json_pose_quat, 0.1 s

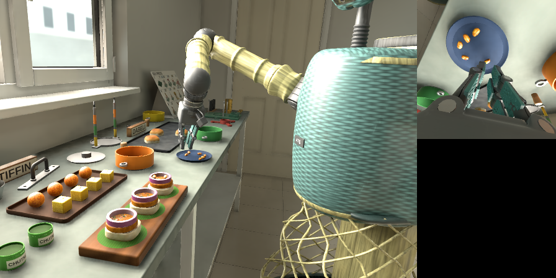R 538 -179 58, 9 -35 -93, 99 15 4, 16. Camera 640 855 331, -17 -95 -24, -99 16 5
{"arm": {"position": [0.538, -0.179, 0.058], "rotation": [0.153, 0.643, 0.744, -0.104], "gripper": 0.016}}

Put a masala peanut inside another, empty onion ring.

{"arm": {"position": [0.529, -0.211, 0.052], "rotation": [0.147, 0.610, 0.770, -0.112]}}
